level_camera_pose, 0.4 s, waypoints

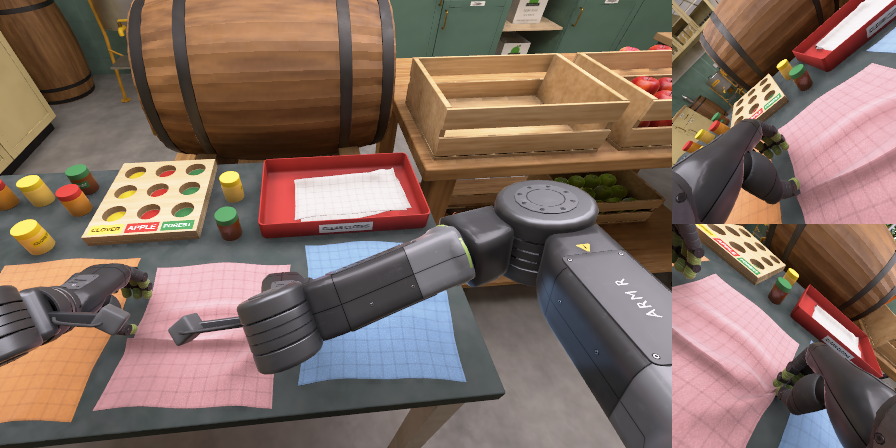R -86 501 255, -3 100 0, -12 -1 99, 0, tips 13 42 123, 22 51 126, 3 45 123, -13 47 122, -28 49 109. L -321 487 268, 2 99 10, 3 10 -99, 44, tips 15 -17 125, 21 -76 125, 4 -76 125, -13 -77 122, -27 -79 109. Base. Head -3 42. Camera 518, 0 73 69, 100 -1 0
R478625314497600500488499599000t500500500i500500500m500500500r500500500l500500500 L420622317502599510503510401044t500500500i500500500m500500500r500500500l500500500 B500500500 E500500

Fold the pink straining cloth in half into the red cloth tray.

R479626314498600501488499599000t505525487i496481491m502496497l500501500 L420625317502599510503510401044m500501500
